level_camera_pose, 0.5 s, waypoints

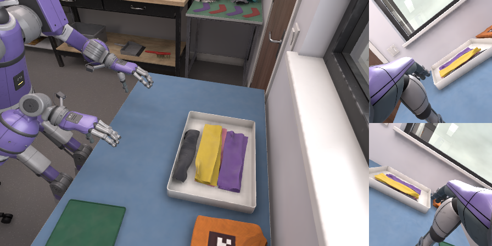R -252 593 529, 42 91 -1, 88 -41 -25, 96, tips 15 -12 123, 22 105 124, 4 106 125, -12 106 122. L -183 594 829, 40 91 -10, -89 41 22, 96, tips 15 12 123, 21 -105 124, 4 -106 125, -13 -107 122. Base. Camera 762, 2 69 72, 100 -3 0
R437648382542591499588459475096t500500500i500500500m500500500r500500500 L454648457540591490411541522096t500500500i500500500m500500500r500500500 B500500500

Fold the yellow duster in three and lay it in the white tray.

done
